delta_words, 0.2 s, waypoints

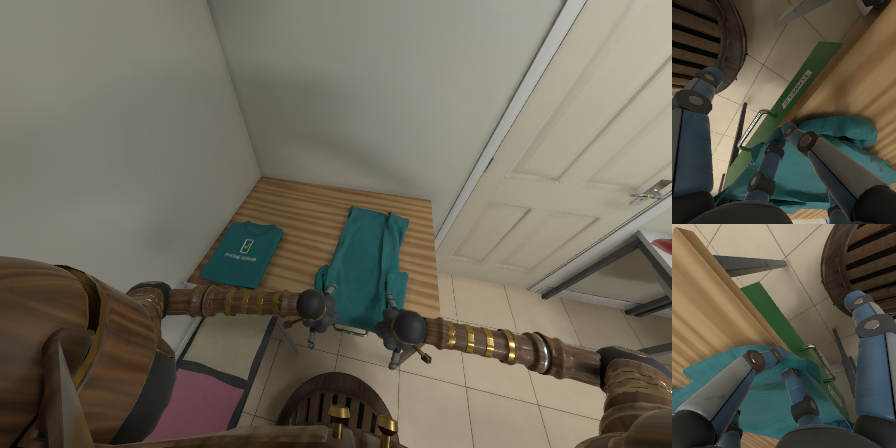R 198 880 246, 3 97 25, -100 2 5, 0, tips 0 -10 182, 115 0 177, -1 8 183, -129 0 171. L -45 882 301, 9 97 23, -92 -1 39, 0, tips 0 9 183, 115 0 177, -1 -10 184, -115 0 177. Base. Head 11 49. Camera 1696, 0 76 65, 100 0 0

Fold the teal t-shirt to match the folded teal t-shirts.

R left 1 down 3 near 2 tipaway 0t500522487i500500500m501468482r500500500 L left 1 down 2 near 1 tipaway 0t500476486i500500500m501532481r500500500 B500500500
